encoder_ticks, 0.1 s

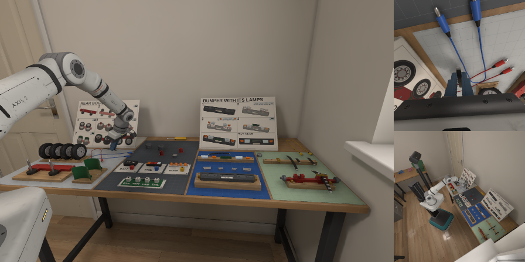R joints -55 62 69 38 53 -108, 359 625 35, -39 31 -87, -65 -76 1, 9. Torso joints 519. Base. Camera 366 -408 425, 42 85 -32, 89 -46 -4
1420,2751,2833,2483,2655,814,9,519,0,0,2048

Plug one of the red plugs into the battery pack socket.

1424,2796,2761,2467,2701,793,0,519,0,0,2048
